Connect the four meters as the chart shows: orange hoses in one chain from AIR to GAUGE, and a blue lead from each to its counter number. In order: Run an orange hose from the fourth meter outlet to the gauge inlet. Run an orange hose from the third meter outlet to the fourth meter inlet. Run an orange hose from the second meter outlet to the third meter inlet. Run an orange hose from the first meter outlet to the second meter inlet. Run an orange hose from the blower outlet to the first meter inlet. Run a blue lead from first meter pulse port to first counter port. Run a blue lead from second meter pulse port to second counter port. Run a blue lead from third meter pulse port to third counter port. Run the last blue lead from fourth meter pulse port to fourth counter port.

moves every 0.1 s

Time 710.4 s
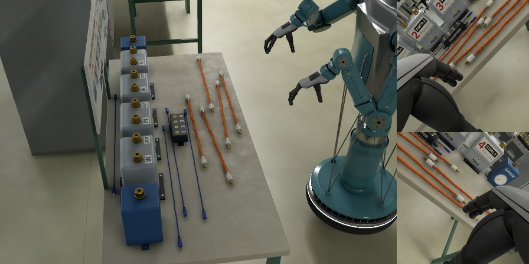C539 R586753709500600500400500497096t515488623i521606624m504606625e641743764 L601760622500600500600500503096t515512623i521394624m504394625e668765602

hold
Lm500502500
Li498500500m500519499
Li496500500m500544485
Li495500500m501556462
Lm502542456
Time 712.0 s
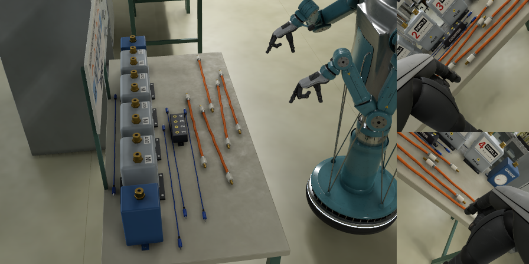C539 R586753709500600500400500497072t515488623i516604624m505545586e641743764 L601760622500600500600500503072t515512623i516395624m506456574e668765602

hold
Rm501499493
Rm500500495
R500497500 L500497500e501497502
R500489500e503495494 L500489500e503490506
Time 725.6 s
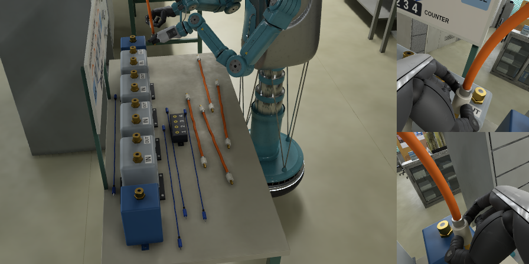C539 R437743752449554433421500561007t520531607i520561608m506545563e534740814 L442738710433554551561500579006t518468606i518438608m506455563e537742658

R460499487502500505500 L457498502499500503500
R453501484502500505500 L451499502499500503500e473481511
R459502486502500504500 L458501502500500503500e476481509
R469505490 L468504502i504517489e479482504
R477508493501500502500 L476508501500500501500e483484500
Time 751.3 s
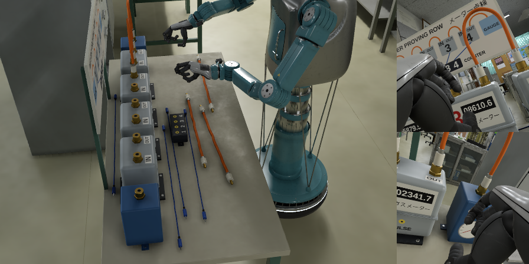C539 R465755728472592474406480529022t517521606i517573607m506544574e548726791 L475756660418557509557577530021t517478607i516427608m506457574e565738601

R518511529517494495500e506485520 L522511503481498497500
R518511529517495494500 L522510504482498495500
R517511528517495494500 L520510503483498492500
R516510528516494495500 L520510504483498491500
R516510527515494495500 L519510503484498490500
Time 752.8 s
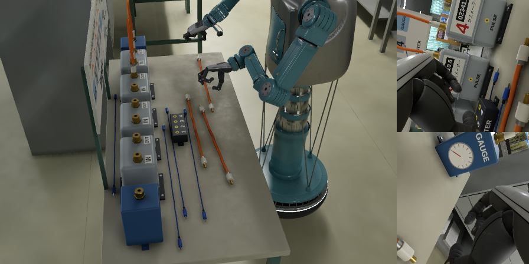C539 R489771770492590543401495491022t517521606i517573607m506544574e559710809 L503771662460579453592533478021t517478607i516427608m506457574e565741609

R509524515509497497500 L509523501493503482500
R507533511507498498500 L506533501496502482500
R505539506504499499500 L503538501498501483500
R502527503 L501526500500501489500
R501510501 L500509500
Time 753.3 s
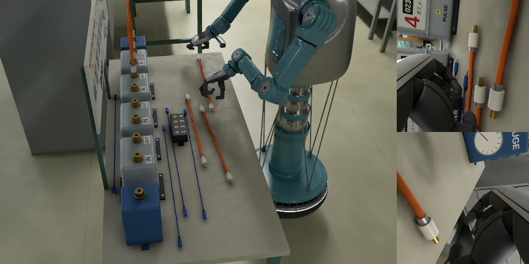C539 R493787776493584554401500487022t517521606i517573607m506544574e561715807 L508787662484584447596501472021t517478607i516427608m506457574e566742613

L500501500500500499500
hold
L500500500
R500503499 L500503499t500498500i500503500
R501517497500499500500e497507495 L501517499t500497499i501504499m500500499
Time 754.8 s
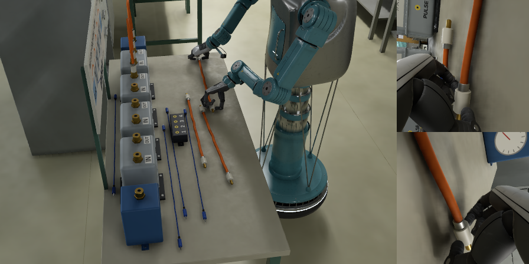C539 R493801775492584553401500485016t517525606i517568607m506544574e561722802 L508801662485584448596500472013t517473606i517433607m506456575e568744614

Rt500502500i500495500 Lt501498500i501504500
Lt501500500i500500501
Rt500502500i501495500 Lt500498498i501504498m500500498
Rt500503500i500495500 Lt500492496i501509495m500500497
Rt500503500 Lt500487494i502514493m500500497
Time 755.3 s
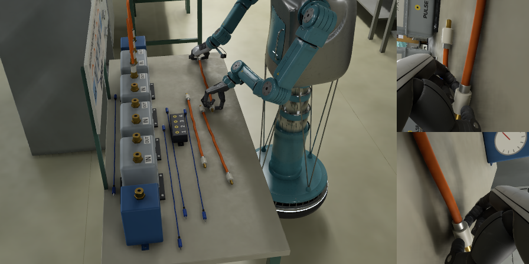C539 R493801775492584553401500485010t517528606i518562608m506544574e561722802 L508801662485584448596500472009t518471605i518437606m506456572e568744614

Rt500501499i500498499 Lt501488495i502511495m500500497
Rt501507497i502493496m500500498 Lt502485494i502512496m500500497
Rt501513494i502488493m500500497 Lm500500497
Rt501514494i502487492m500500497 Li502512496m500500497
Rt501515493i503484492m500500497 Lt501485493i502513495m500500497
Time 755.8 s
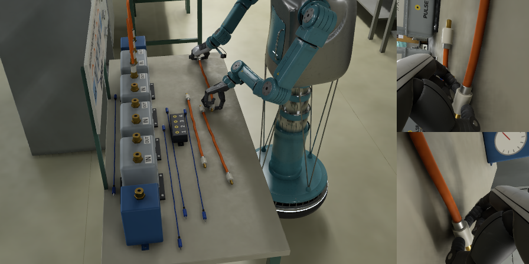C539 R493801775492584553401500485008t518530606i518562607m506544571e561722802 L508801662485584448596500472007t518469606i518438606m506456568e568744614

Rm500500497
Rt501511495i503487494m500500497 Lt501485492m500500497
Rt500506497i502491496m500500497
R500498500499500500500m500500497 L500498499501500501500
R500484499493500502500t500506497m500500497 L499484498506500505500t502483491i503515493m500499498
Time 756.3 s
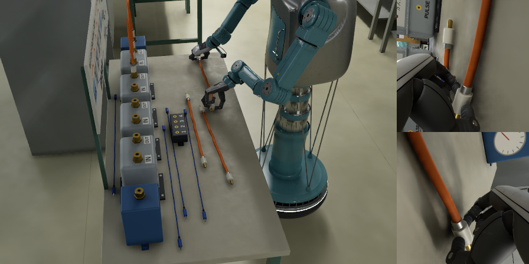C539 R493800774492585552401500485007t518530606i519562608m507544566e561722802 L508800662484585450596502472007t518469607i518438607m506456565e568744614

R499469497486501505500m500500497 L498470496512500508500
R497462493483501506500t500508496i501490494 L496462494515499510500
R495462488482501506500t501510495i502488493m500501498 L495462492516497510500e506494472
R493463484482502506500t501511494i502486492 L492464490516495510500e505493475
R492464481483503506500t501512494 L490465488515494509500e505494478
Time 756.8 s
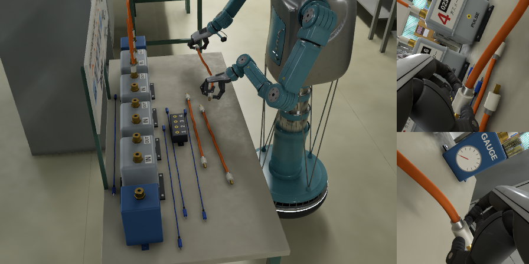C539 R491781768483596524402485490008t518531606i518562608m507545563e564709811 L505781658470591473595526481007t517469607i520438607m506455563e572741600

R490466478484503505500 L490467488515493508500e506495482
R490469476484503505500 L489469488515492507500
R489470474484503505500 L487470487516491506500
R488472473485504504500 L486472486516490505500
R487473472486504504500 L486474486515490504500
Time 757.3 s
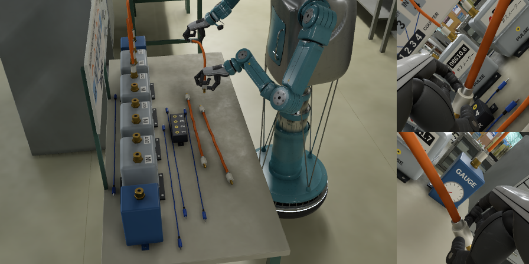C539 R485765753476597498403476502008t518531606i518562608m507545563e563706812 L498765652462592494592539505007t517469607i520438607m506455563e575739593

R487475471486504504500 L485475486515490503500
R486477471486504504500 L484476487515490503500e498495494
R485478470486505503500t501513493i503485491 L483477487516490503500
R484479468486505503500t501515492i504483490e485517484 L482479487516490502500
R484480467486505503500t501516492i504482489e483518482 L482481488516490501500
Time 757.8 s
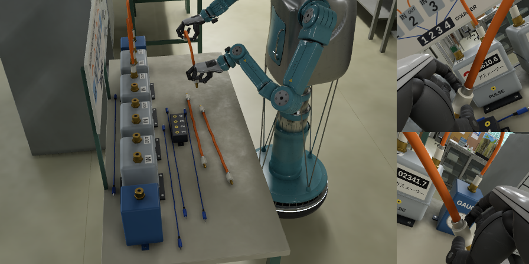C539 R477753736469592476405473517008t518531606i518562608m507545563e557714806 L489753646457589513587537533007t517469607i520438607m506455563e574737590

R483481465486505503500 L480481490516491502500t503483490
R482482464486505503500 L479482492516491502500
R481483462486506502500 L477483493516491502500
R481484461485506502500 L476484495516491502500
R480486459485507502500 L474486497516492503500e490499510
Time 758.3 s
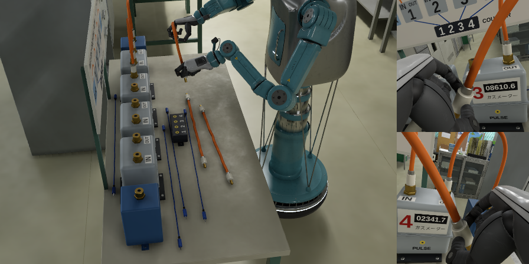C539 R467743715462581456409476534008t518531607i518562608m507545563e548726791 L477744643451581531579526556007t518469607i520438607m506455563e570738593

R478488458485507502500 L473487500517492503500e489499512
R476489457484507501500 L471489501517492504500
R475491457483508501500e483512454 L469491504517492504500t503483490i501514494
R474493459483508501500 L468494507516492504500
R473496461483508500500 L467496509516491504500
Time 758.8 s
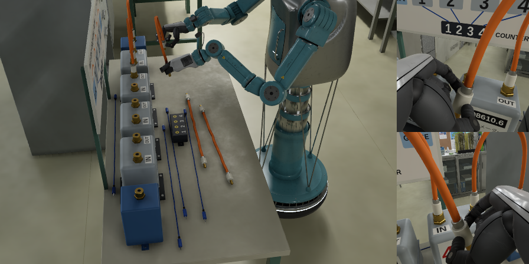C539 R454738692455565439415488551008t518531607i518562608m507545563e539733767 L460739645440565546568511573007t518469607i520438607m506455563e564738602

R472499466483508499500 L466499510516491504500e483498525
R472501472485508499500 L468501512515492503500e481493517
R482502483490506500500 L480502508509495502500e487493509
Le495497503
hold
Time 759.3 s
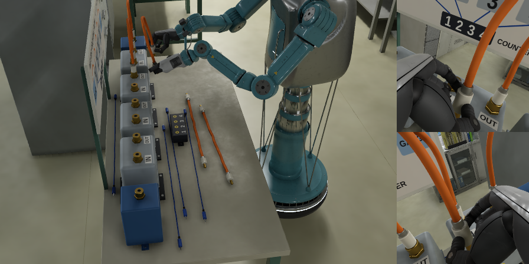C539 R445738682449554433420500560008t518531607i518562608m507545563e536734750 L449738649433555550560500580007t519469607i520438607m506455563e557736610

hold
L500500500500500500500
hold
R500500500 L500500500
B500503500
B500514500
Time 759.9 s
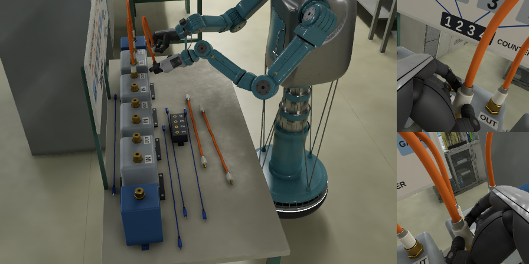C539 R445738682449554433420500560008t518531607i518562608m507545563e536735750 L449738649433555550560500580007t519469607i520438607m506455563e557736610

B500529500
B500543500
B500552500
B500557500
B500557501
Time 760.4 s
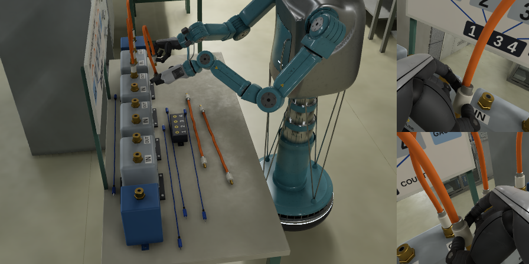C539 R448738659449554433420500560008t518531607i518562608m507545563e539735727 L453738626433555550560500580007t519469607i520438607m506455563e560736587

B500551501
B501542500
B501529500
B500514500
hold
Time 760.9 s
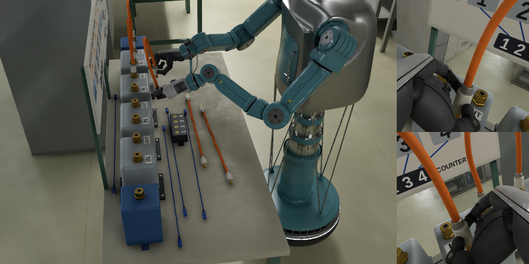C539 R450738638449554433420499560008t518531607i518562608m507545563e542735707 L455739605433554551560500580007t519469607i520438607m506455563e563736567

hold
hold
hold
hold
Lt503483489
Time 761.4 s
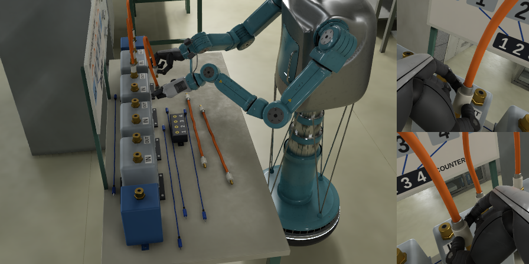C539 R450738639449554433420500560008t518531607i518562608m507545563e542735708 L455738606433554550560500580007t519469607i520438607m506455563e563736567

hold
hold
hold
hold
hold
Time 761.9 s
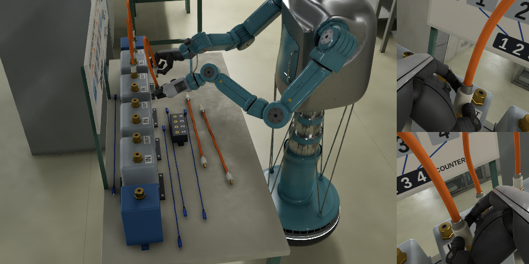C539 R450738639449554433420500560008t518531607i518562608m507545563e542735708 L455738606433554550560500580007t520469606i520438608m506455563e563736567

hold
hold
hold
hold
hold
Rt500516492
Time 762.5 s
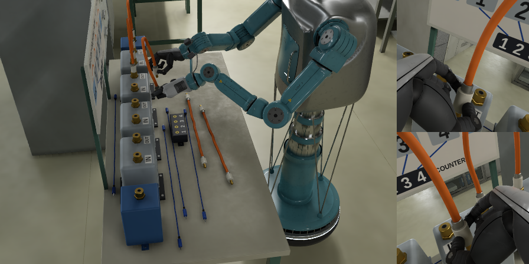C539 R450738639449554433420500560008t518531607i518562608m507545563e542735708 L455738606433555550560500580007t521468606i520438608m506455563e563736567

hold
hold
hold
hold
hold
hold
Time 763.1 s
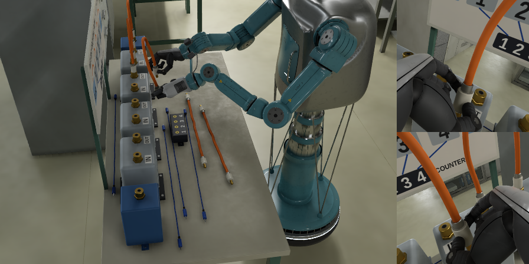C539 R450738639449554433420500560008t518531607i518562608m507545563e542735708 L455738606433554550560500580007t521468606i520438608m506455563e563736567

hold
hold
hold
R482499494499500503500 L480499501496500507500
R464499488497500505500 L461499502492500513500
R457500486497500506500 L454500503491500514500
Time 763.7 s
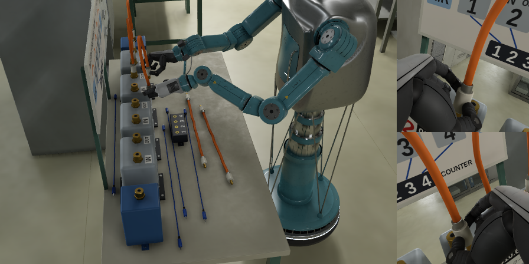C539 R441738636447550432420498560008t518531607i518562608m507545563e539732703 L445738606427550547560513579007t521468606i520438608m506455563e559734570

R461502487498500505500 L459502502493500512500
R470505489 L468504502495500508500e481484519
R478508492499500502500 L477508502497500504500e485486515
R488509496 L487509501e491492510
R496508499 L496508501e497498505
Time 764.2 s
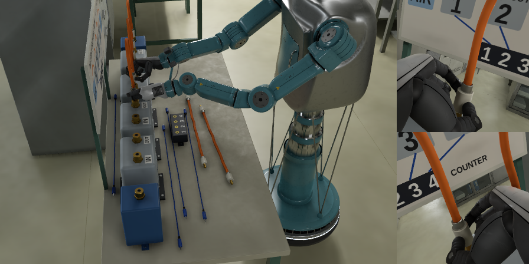C539 R429741631445546430420495560008t518531607i518562608m507545563e533725693 L432742607423546544558523578007t521468606i519438608m506455563e551727579

R500506500 L500506500
R501506500 L501506500
R500504500 L500505500
hold
R500503500 Lt499484490
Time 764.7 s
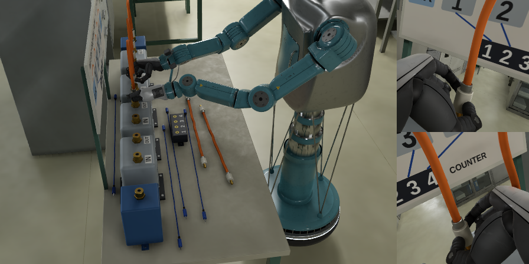C539 R429742631445546430420495560007t518531606i518562608m507545563e533725692 L432743606422545544558524578007t521468606i520437608m506455563e551727580

hold
hold
hold
R500504500t500518490i505480486 L500503500t500482489i502518491
R500505500t500520489i505478485 L500505500t500480488i502519490
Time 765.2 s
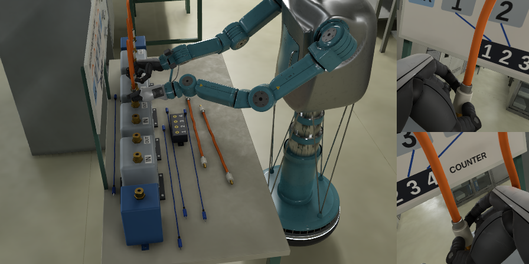C539 R429743631445546430420495560007t518531606i518562608m507545563e533725692 L432743606422545544558524578006t521468606i518438608m506455563e551727580

R500508501 L501508500i503519489
R501512501 L501512500
R501515502 L501514500i504519490
R501514502 L502514500t500480487
R501517502e501502501 L502517499
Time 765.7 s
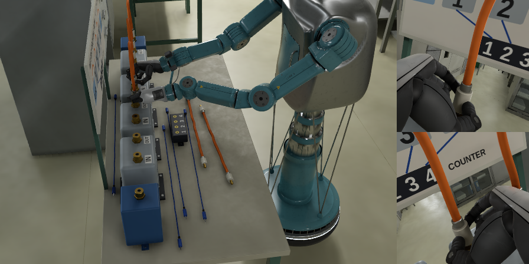C539 R429745631445545430420495560007t518531606i518562608m507545563e534726692 L432745607422544544558524578006t521467606i518438607m506455563e551728581

R501520503e502502501 L502520499
R502522504501501498500t502520488i505478486 L503522498t498481489i504520488
R502524504 L503523498
R502521503 L503522497
hold
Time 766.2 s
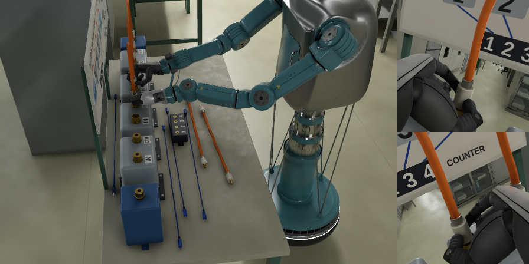C539 R429747631445545430420494560007t521532605i518562608m507545563e534726691 L432747607422544544558524578005t524466605i519437607m506455563e551727582

hold
hold
R501515503 L502514498
R501511502 L501510499
R500507501 L501507500
R500503500 L500503500
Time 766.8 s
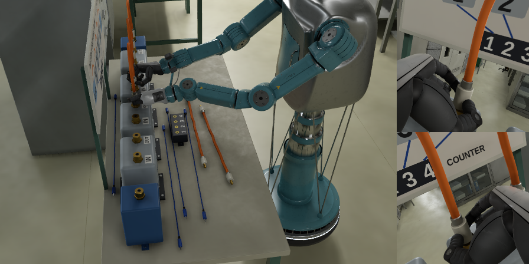C539 R429747631445546430420494560007t521532605i518562609m507545563e534726691 L432747607422545544558524578005t523466605i519437607m506455563e551728582

R500499499 L499500501
R499496498 L499498502
L499497502
R499497498
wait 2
R499499499t500510495i502488494 L500499501t500490495i502511495
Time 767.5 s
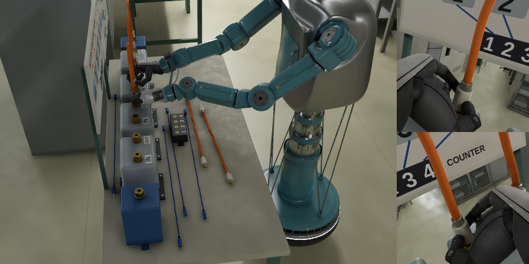C539 R429746631445547431420496560007t520532606i518562609m507545563e534726691 L431747607423546544558523578005t521467605i518437607m506455563e551728582

R499500499t501500500i500499500 L500500501t501500500i500501500
Rt500499500i500501500 Lt500501500i500499500
R500500499i500499500 Li500501500
R505498502t500499500i500500499 L505498499t499501500i500500499
R512496507t500498500i500501500 L513495497t500502500i500500499
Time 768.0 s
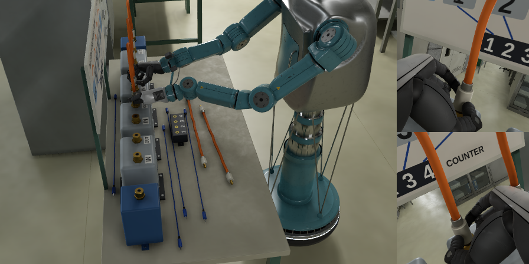C539 R430746632445546431420496560010t520531606i517565610m507545563e534726692 L433746606422546544558523578009t521469606i518434608m506455563e552728581

R522492513t499492500i500507498m500499503e511516526 L525491493t498509501i499494499m500501503e519517478
R531489517t497490500i499509497m500499506e515519532 L534489492t497510502i499492499m500500506e525520473
R532493514t497493500i499508498e517518527 L536493495m500500506e526519478
R530499507i499503500m500500506e518516518 L532498500t497503500i499498500m500500506e523516486
R529501504i500499501m500500506e518514514 L529501503m500501505e521513491
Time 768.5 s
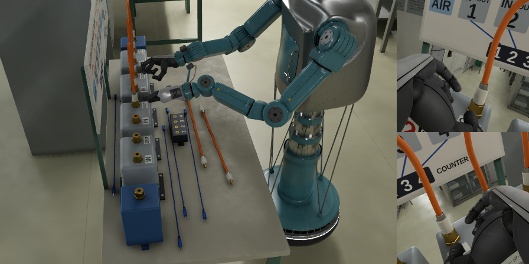C539 R445742638445546431420495560022t517521606i516574607m507544570e542735705 L449742605422546544558523578022t518478607i517427607m506456570e564738571

R527501504e516512512 L527501503m500501504e520512493
R517500502i500499500 L517500502m500500503e512507496
hold
R500500500
hold
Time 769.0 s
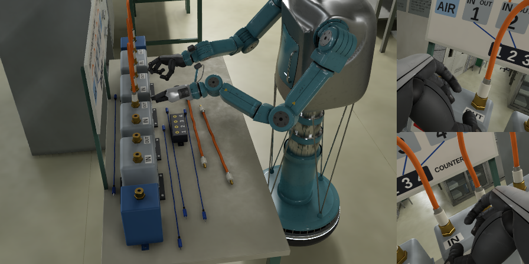C539 R451742639445546431420495560022t517521606i517573608m506544574e547738708 L455743605422546544558523578021t517478606i517427607m506456574e569741569

R501501502501500500500 L502501500499500500500
R504504507507498498500 L507504496494501500500
R507507512513495496500 L512508491489503500500
R509508515516494495500 L515510488485503500500
R510509516517494495500 L515510488485503499500
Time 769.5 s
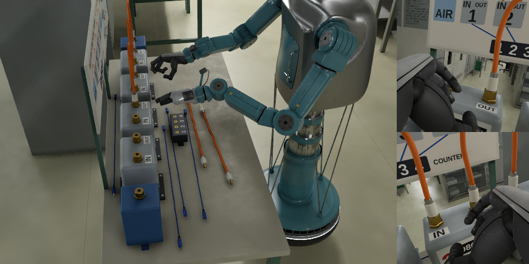C539 R454746644452561438416489554022t517521606i517573608m506544574e545737714 L460746602424553538560536571021t517478606i517427607m506456574e573741564

R510509516517494495500 L515510489485502499500
R509509516517494495500 L515510489485501498500e509498482
R509509516516494495500 L516510489484501498500
R510509515516494495500e494489516 L515509489485501497500
R510510515517494495500 L515510489485500496500
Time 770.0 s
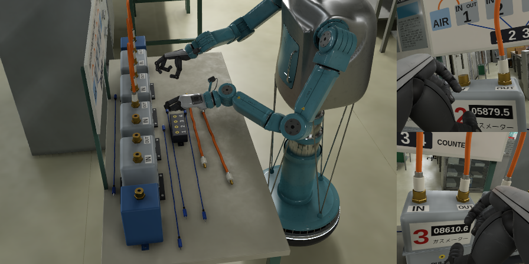C539 R460751653463581455410482540022t517521606i517573608m506544574e543732723 L469752595427565523564551558021t517478606i517427607m506456574e578741556

R509509515517494495500 L515510489485500496500
R510510515517494494500 L515510490485500495500
R510509515517494495500 L515510490485499493500
R510510515516494495500 L514510490486499492500
R509510515516495495500 L514510489486499492500
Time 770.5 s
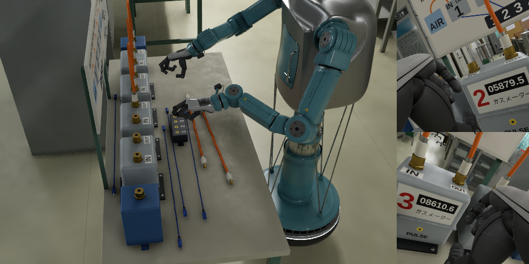C539 R466757662475594479405480524022t517521606i517573608m506544574e541728728 L477757589435576503570557543021t517478606i517427607m506456574e581740551

R509510514517495495500 L514510489486499491500e499495491
R510510515517494495500 L514510490486499489500
R510511515516494495500 L514509490486499488500
R510510514516494495500e495492504 L514509491486499488500
R509510513516495495500 L513509490487499487500
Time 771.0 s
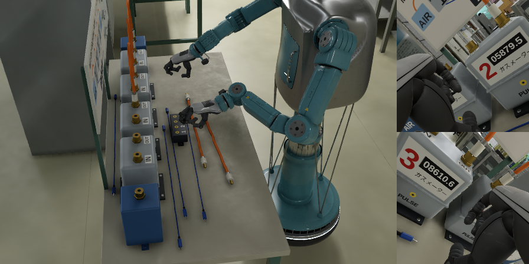C539 R471763671484598506402483508022t517521606i517573608m506544574e539725731 L485763583452586481580552531021t517478606i517427607m506456574e581738547

R509510513516495495500 L512509490488499486500
R509510513515495495500 L511509491488499486500
R509510513514495496500 L511509491488500486500
R509510512514495496500 L511509492489500486500
R509510512514495496500 L511509491489500485500
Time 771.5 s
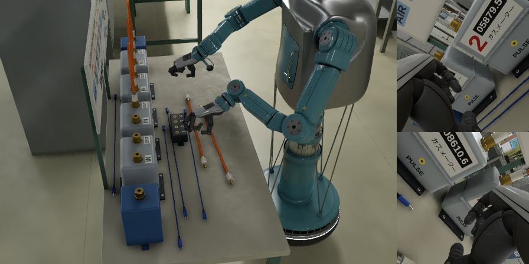C539 R476768679489594531401490495022t517521606i517573608m506544574e538723731 L492768577475589463591535522021t517478606i517427607m506456574e578736547

R508510512513496496500 L511510492489500485500
R507512512513496496500 L510512492490501485500
R507518511512496496500 L509518493491501484500e491496502
R507526509511496497500 L508525493492501484500
R506537507508497498500 L505536494494501484500
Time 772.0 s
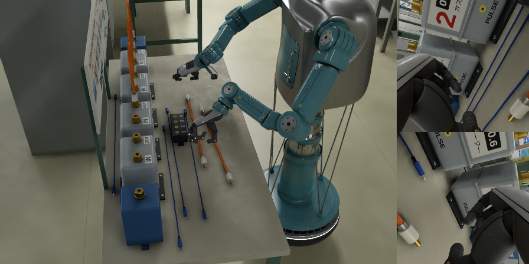C539 R480778685491586551401498486022t517521606i517573608m506544574e539724731 L498777573499585448598511516021t517478606i517427607m506456574e574735548

R504543505506498498500e505511491 L504543497497501485500
R502530502503499499500e502506493 L502530498499501491500
R500511500
hold
hold
